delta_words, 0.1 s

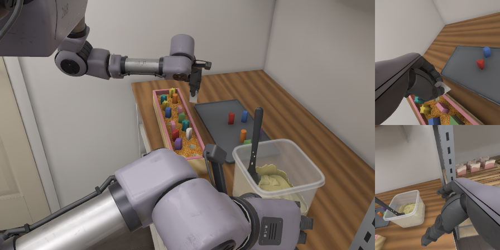R 127 401 359, 2 68 73, 99 7 -9, 96, tips 15 -12 123, 26 105 124, 5 106 125, -16 106 122, -40 102 103. L 37 552 1030, 1 100 0, -27 0 -96, 8, tips 15 -36 124, 22 -59 126, 5 -58 125, -12 -42 56, -27 -39 51. Base. Camera 698, 1 56 83, 100 -3 0

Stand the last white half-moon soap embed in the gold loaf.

R right 0t500500500 L left 52 down 3 near 44 ccw 19 close 8t501490497i500506498m500505498r500499499l500500501 B500500500
